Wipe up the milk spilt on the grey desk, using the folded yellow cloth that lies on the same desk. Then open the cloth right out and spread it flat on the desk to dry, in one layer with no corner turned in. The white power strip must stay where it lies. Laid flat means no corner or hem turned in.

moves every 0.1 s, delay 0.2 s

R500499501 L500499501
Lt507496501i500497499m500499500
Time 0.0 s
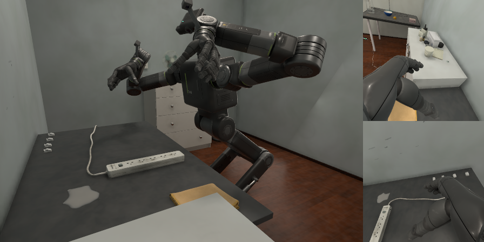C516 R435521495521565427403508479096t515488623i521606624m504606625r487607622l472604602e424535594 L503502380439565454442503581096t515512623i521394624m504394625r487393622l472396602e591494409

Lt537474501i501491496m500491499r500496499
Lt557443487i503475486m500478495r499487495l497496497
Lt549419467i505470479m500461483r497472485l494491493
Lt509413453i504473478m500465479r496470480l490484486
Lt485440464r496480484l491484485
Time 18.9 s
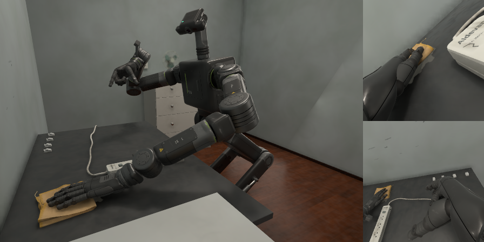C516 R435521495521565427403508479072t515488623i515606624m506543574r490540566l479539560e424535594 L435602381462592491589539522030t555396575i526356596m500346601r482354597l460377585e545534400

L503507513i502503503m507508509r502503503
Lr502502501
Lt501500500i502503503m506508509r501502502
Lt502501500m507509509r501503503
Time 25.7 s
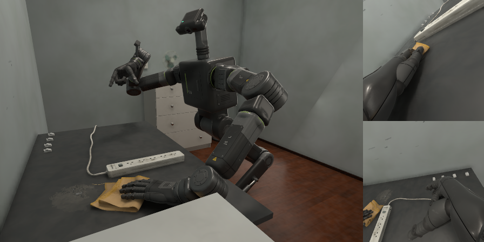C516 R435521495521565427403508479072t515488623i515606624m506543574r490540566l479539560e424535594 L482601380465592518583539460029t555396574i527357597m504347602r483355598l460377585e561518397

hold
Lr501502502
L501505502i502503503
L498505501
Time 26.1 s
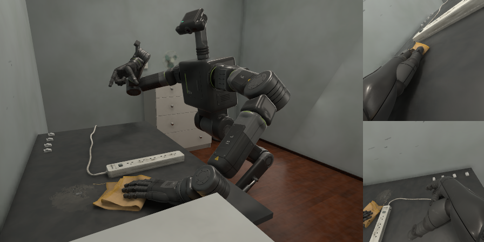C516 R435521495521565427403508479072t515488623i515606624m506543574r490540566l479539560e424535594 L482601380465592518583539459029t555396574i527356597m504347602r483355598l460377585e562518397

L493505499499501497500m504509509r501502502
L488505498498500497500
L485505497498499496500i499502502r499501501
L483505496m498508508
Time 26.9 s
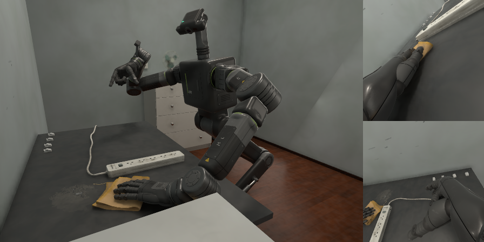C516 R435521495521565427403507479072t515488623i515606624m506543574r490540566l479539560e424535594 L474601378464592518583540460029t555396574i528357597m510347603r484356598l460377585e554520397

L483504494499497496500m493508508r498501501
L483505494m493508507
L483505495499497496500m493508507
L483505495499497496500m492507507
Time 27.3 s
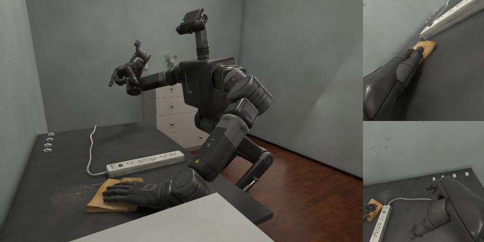C516 R435521495521565427403507479072t515488623i515606624m506543574r490540566l479539560e424535594 L468601376464592517583540462029t555396574i526357597m508347603r482356597l460377585e548522398

L483504496499497496500
L483504497499497496500
L484504499499497496500i500501502
L487505501499497496500m494507507r500501501
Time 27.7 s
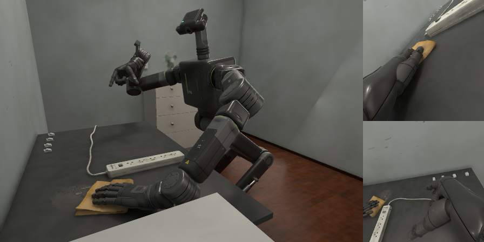C516 R435521495521565427403507479072t515488623i515606624m506543574r490540566l479539560e424535594 L461601374463592516584540464029t555396574i526357597m505347602r482355597l460377585e542524398

L489505502i501501502
L491505502499498496500
L491505503499498496500i502501501
L491505504499498496500i502500500m496507507
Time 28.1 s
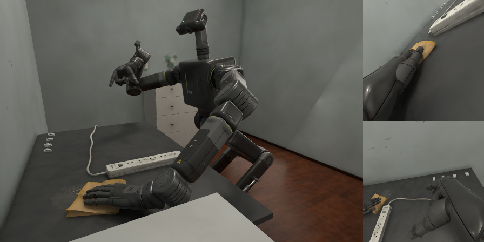C516 R435521495521565427403507479072t515488623i515606624m506543574r490540566l479539560e424535594 L456601374463592515585540466030t555396574i525356597m503347602r481355597l460377585e539524399

L491505504500498495500i502500499r501500502
L491505504500498495500m497507507
L491505505499498496500i502500499
L491505505499498496500i502500499r501501502
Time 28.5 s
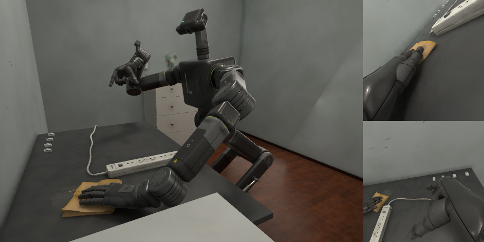C516 R435521495521565427403507479072t515488623i515606624m506543574r490540566l479539560e424535594 L453601375463592514586540468029t555396574i526356597m503347602r482355597l460377585e538524399

L492505506i502500498m498507507
L491505506499498495500i502500498m498506507r501501501
L491505506i502499497r501501501
L491505506i502498495m499506507
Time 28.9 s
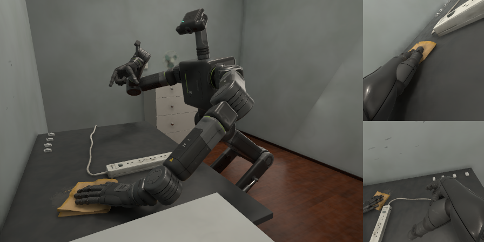C516 R435521495521565427403508479072t515488623i515606624m506543574r490540566l479539560e424535594 L450601376462592513587540470029t555396574i527357597m503347602r482355598l460377585e537524399

L491505506499499496500i502497494m499506506r501501501
L491505507i502496493r501501500
L492505507500499495500i501496491
L492505507500499495500i500497494m500506506r501501500
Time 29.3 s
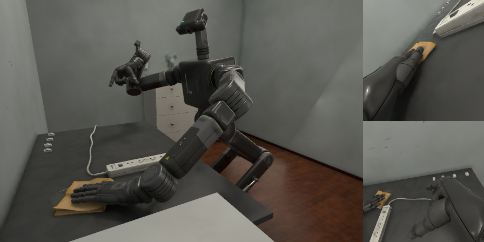C516 R435521495521565427403508479072t515488623i515606624m506543574r490540566l479539560e424535594 L447601377462592512587540472030t555396574i528355596m503347603r483356599l460377585e536524399

L492505506i499501501r500501500
L492505506i498504506m500506505r500501499
L493506506m500505505r500501499
L493505506i499503504m501505505r500501498
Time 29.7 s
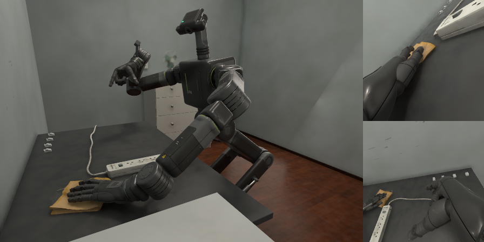C516 R435521495521565427403507479072t515488623i515606624m506543574r490540566l479539560e424535594 L444601378462592511588540473031t555396574i528353591m503347603r483356599l460377585e535524400

L493505506r500499496
L493505506m501505506r500498494
L493505506499500496500
L493504506m501506507r500497497
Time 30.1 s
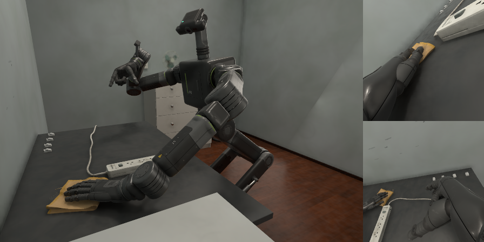C516 R435521495521565427403508479072t515488623i515606624m506543574r490540566l479539560e424535594 L441602380462592512588540474030t555396574i527356596m503346601r482354594l460377585e533525400

L493504506i500502502r500498499
L493504506i500502503r500503506
L493505505t501500501
L493505505m501507508
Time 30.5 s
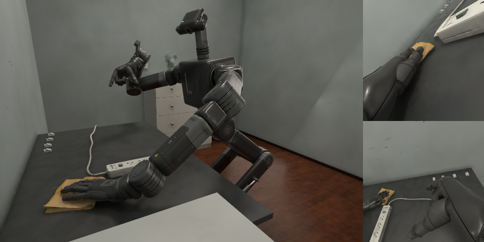C516 R435521495521565427403508479072t515488623i515606624m506543574r490540566l479539560e424535594 L439602381462592511588539474030t555396574i527355595m504346601r482352593l460377585e531525401

L493505506i500503503
L493505506i500503503m501507508r500502502
L493505506i500503503r500502502
L493506506m501507507r500502502
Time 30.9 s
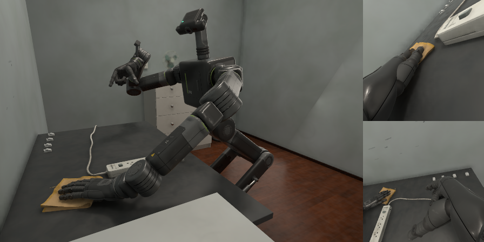C516 R435521495521565427403507479072t515488623i515606624m506543574r490540566l479539560e424535594 L436601382462592511588540474030t556396575i527356596m504346602r482354596l460377585e529525401

L493506507m501507507r500502502
L493506506
L493506506499500495500r501501502
L494506506
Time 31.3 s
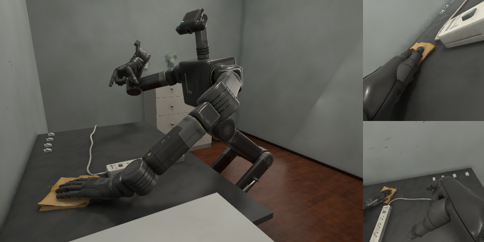C516 R435521495521565427403508479072t515488623i515606624m506543574r490540566l479539560e424535594 L434601383462592511588540474029t556396575i527357597m504347602r482355597l460377585e528526402

L494506506i500502503r501502503
L493506506
L493506507
L493506507
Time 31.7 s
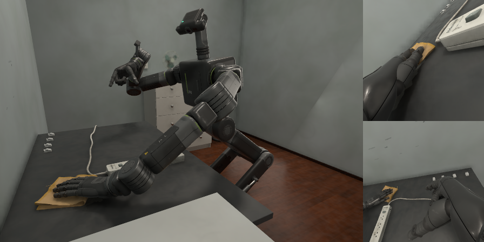C516 R435521495521565427403508479072t515488623i515606624m506543574r490540566l479539560e424535594 L432601384462592511588540475030t556396575i527356597m505347602r483355597l460377585e526526403

L494506507i500502502r500502502
L493506507
L494506506m500506506
L495506506i500502502
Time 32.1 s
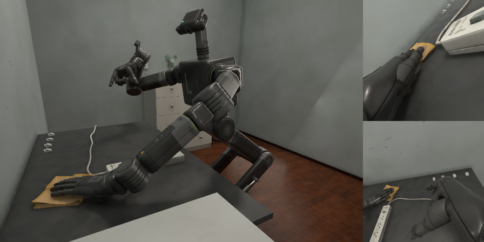C516 R435521495521565427403508479072t515488623i515606624m506543574r490540566l479539560e424535594 L429601385462592511588540475029t556396575i527356597m505347602r483355597l460377585e524526404

L498506505499500496500
L499506504
hold
hold
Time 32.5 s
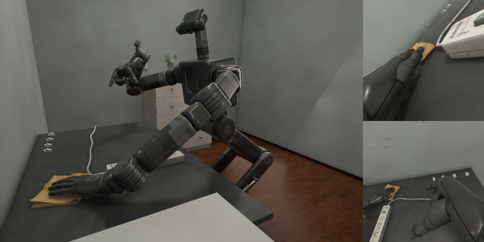C516 R435521495521565427403508479072t515488623i515606624m506543574r490540566l479539560e424535594 L427601386461592511588540475029t556396575i527357597m504347602r482355597l460377585e523527404

Li499502502
L502506501m500505506
L504506500499502495500t500500499
L506506497
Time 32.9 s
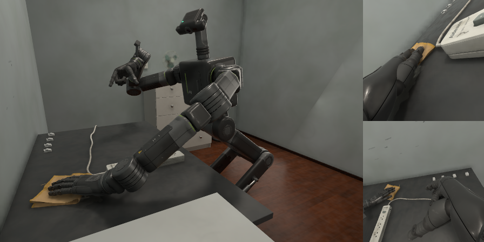C516 R435521495521565427403508479072t515488623i515606624m506543574r490540566l479539560e424535594 L427601386461592511588540475029t556396575i527357597m504347602r482355597l460377585e523527404

L508505495r500502503
L510506494500502496500i500503503
L511506492t500500501r500503504
L512506492r499503503
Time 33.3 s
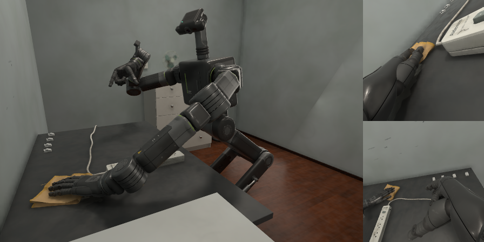C516 R434521495521565427403508479072t515488623i515606624m506543574r490540566l479539560e424535594 L428601385463592511588539473030t556396574i526356596m505345601r483354596l460377585e523527404

L513506492499501497500i500504504m499508508r499504504
L514506492499501497500
L513506493499501497500
L513506494500501497500i499503505m499508508r500504504
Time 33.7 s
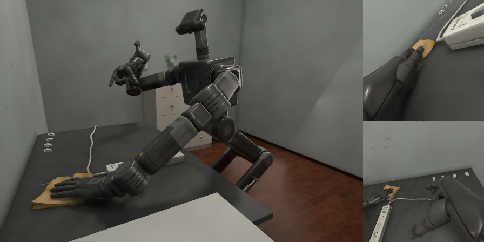C516 R435521495521565427403508479072t515488623i515606624m506543574r490540566l479539560e424535594 L431602382463592512587539471030t556396575i527356596m505346601r482354596l460377585e523528404

L513506495500502497500m499508509
L513506496500502497500i499504505
L512506497499502496500m500509509
L512507498499503496500r500504504
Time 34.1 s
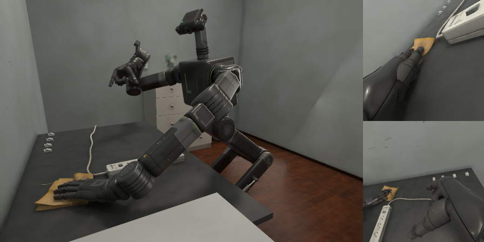C516 R435521495521565427403508479072t515488623i515606624m506543574r490540566l479539560e424535594 L435601380463592514586539468030t556396575i526356596m504346601r482355597l460377585e525528404

L513507499499503497500r501504505
L513507500500503497500i500504504
L513507500500503497500i501505504m501509509
L513506501499503497500
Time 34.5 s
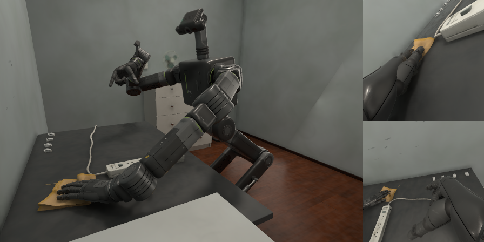C516 R435521495521565427403508479072t515488623i515606624m506543574r490540566l479539560e424535594 L438601379464592514586539466030t556396575i526356596m503346601r481355597l460377585e526528403

L512507501499503497500m502509509
L512506501499503496500r502504504
L512507501499503496500i501504504
L512506502499503497500m503509509
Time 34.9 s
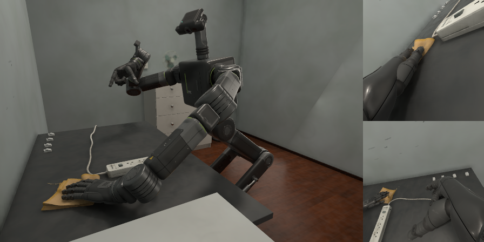C516 R435521495521565427403508479072t515488623i515606624m506543574r490540566l479539560e424535594 L441601379464592516584539464029t556396575i526357597m503347602r481355598l460377585e527528403

L511507502499503497500i502504505r502504504
L510507502499503497500
L510506502498503497500i502503504m503509509r502504504
L510506502498503497500
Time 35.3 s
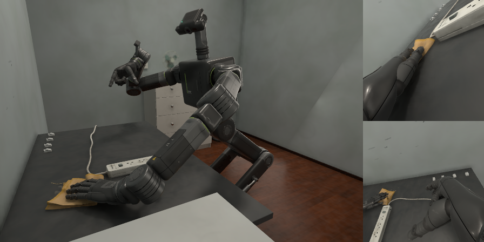C516 R435521495521565427403508479072t515488623i515606624m506543574r490540566l479539560e424535594 L443601379464592517583539462029t556396575i526357597m503347602r482356597l460377585e529528402

L510506502499503496500r502503504
L509507502499503496500r502503504
L509506502498503497500m503508509
L510506502498504497500
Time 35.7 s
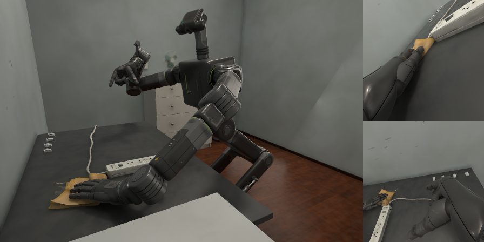C516 R435521495521565427403508479072t515488623i515606624m506543574r490540566l479539560e424535594 L445601379465592518583539460029t556396575i527357597m504347602r482355598l460377585e530527402

L510506502
L510506502499503497500
L510506502499503497500m504509509
L509506501i500503504
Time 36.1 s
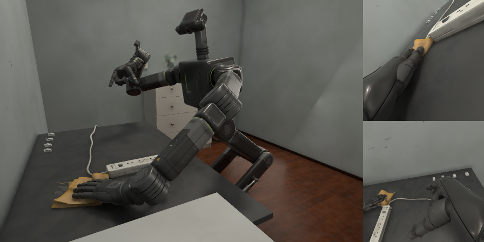C516 R435521495521565427403508479072t515488623i515606624m506543574r490540566l479539560e424535594 L448601380466592518582539457029t556396575i527357597m504346602r482355598l460377585e531527401

L509506501498503497500
L510506501498503497500i500503503r502503503
L510506501498504497500
L510506501
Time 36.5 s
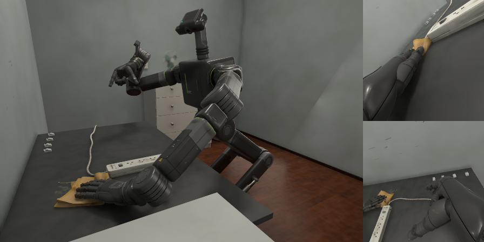C516 R435521495521565427403508479072t515488623i515606624m506543574r490540566l479539560e424535594 L449601379466592519581539456029t555396575i527357597m505347602r483355598l460377585e532527401

L509506500499503497500r501503503
L510506500499503497500m502509509
L509506500498503497500
L510506499498503497500r500503503
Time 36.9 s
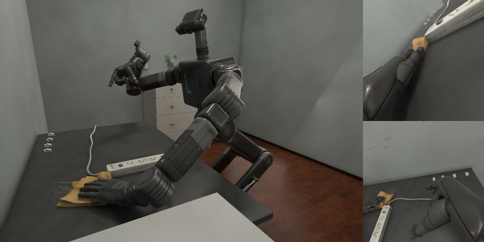C516 R435521495521565427403508479072t515488623i515606624m506543574r490540566l479539560e424535594 L451601379466592520579539454029t556396575i527357597m505347602r483355598l460377585e532527401

L511506499
L511506498i501502503
L512506498m502509509r500502503
L512506497499500497500
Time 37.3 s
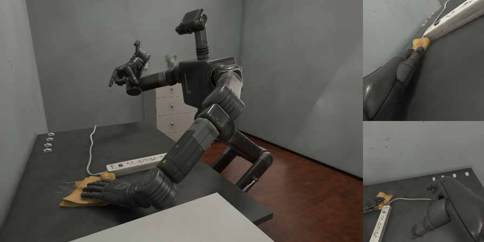C516 R435521495521565427403508479072t515488623i515606624m506543574r490540566l479539560e424535594 L453601379467592521578539452029t556396575i527357597m505346602r483355597l460377585e533527401

L512505497i501502502m501509509
L511505496i501502501
L511505496498500497500
L510505495498499497500i500503503m500510509r500503504
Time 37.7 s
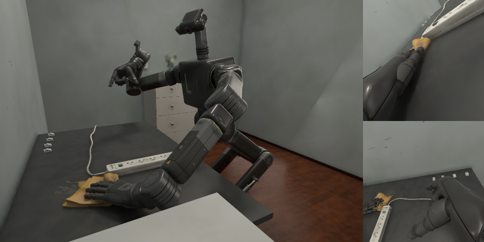C516 R435521495521565427403508479072t515488623i515606624m506543574r490540566l479539560e424535594 L457601378467592521579539452030t556396575i528356596m506346602r483355597l460377585e535527400

L510505495r500504504
L510505494i499503504
L510506494i499503504m499510510
L511506494499499497500
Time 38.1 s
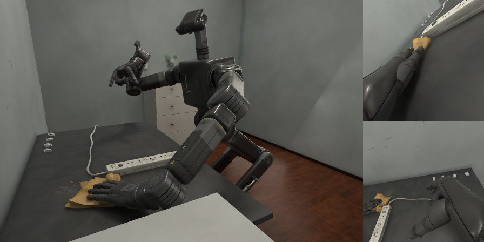C516 R435521495521565427403508479072t515488623i515606624m506543574r490540566l479539560e424535594 L458601376467592520579539452030t556396575i528356596m506347601r483355598l460377585e536527400

L511505494i498504504
L512505495m499510510
L511505496499499497500m498510510
L512505496499498497500
